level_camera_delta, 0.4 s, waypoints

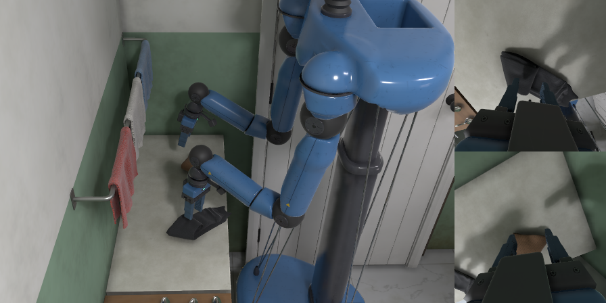R -145 1122 1516, -26 96 6, 22 0 97, 60. L -92 1164 1161, -12 99 -8, 56 14 82, 45. Base. Camera 2014, 1 62 79, 100 -2 0

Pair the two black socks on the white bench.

R500500500 L473497460541488475507 B500500500
